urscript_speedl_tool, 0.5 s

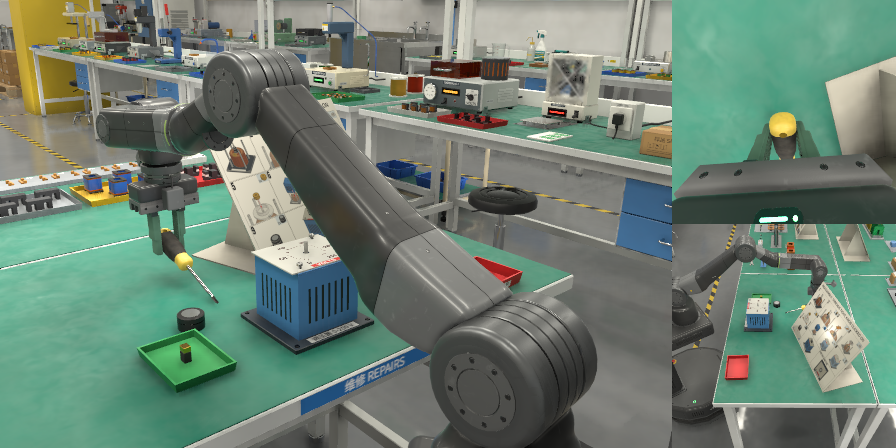R -300 412 1085, 1 100 0, 76 0 65, 32. Base. Camera 469, 0 32 95, 100 -1 0

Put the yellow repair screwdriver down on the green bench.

speedl(in_tool([0.019, -0.001, 0.073, 0.00, 0.00, 0.00]), a=5)
rq_move(186)
set_base([0.000, 0.000, 0.000])
